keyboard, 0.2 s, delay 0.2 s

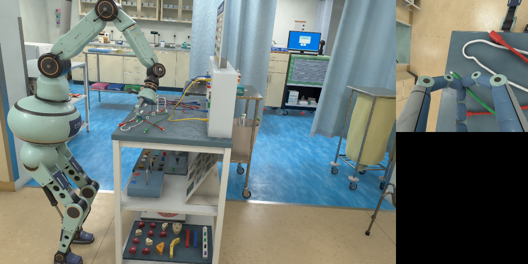R -245 424 1353, -21 82 -53, 31 57 76, 3, tips 0 -7 130, 10 2 132, -10 4 133. Base. Camera 1336, 2 33 94, 100 -7 0

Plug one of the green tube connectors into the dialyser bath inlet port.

> d6 r13 w3 e2 l2 x3
